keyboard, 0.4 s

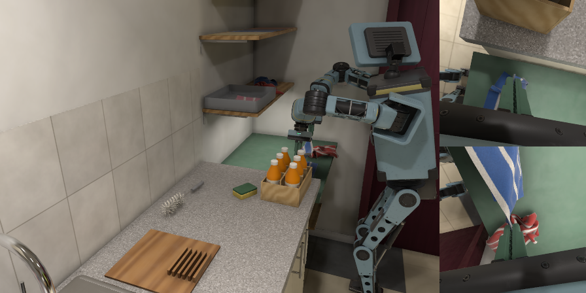R 523 673 1925, 4 99 10, -92 -1 40, 2. L 373 672 1600, -16 92 -35, -91 -1 40, 2. Base. Camera 1659, -1 36 93, 100 2 0

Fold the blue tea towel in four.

R> d38 r67 s14 i2 l1 z3 L> d37 r66 s19 k4 j2 x2
